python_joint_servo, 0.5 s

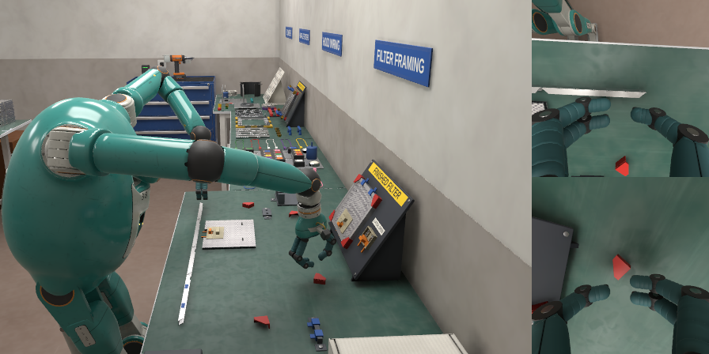R joints 94 44 -96 64 -79 61 13, 616 -183 53, 13 6 -99, -89 -42 -15, 24, tips 0 -21 129, 12 20 130, -12 19 130. L joints 99 99 -121 133 -102 53 143, 286 367 46, -1 0 -100, 0 100 0, 24, tips 0 21 130, 12 -20 130, -12 -20 130. Torso joints 474. Base. Camera 409 -1377 676, 6 95 -30, 100 -6 0
right.servo_j([1.647, 0.764, -1.683, 1.115, -1.377, 1.058, 0.219])
right.gripper.move(0.024)
right.move_thumb(0.000, -0.021, 0.129)
right.move_index(0.012, 0.020, 0.130)
right.move_middle(-0.012, 0.019, 0.130)
left.servo_j([1.727, 1.729, -2.110, 2.320, -1.780, 0.932, 2.497])
left.gripper.move(0.024)
left.move_thumb(0.000, 0.021, 0.130)
left.move_index(0.012, -0.020, 0.130)
left.move_middle(-0.012, -0.020, 0.130)
torso.move(0.474)
base.move(0.000, 0.000, 0.000)

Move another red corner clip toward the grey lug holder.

right.servo_j([1.612, 0.732, -1.678, 1.043, -1.374, 1.043, 0.173])
right.gripper.move(0.025)
right.move_thumb(0.000, -0.022, 0.129)
right.move_middle(-0.012, 0.020, 0.130)
left.servo_j([1.727, 1.729, -2.110, 2.320, -1.779, 0.932, 2.495])
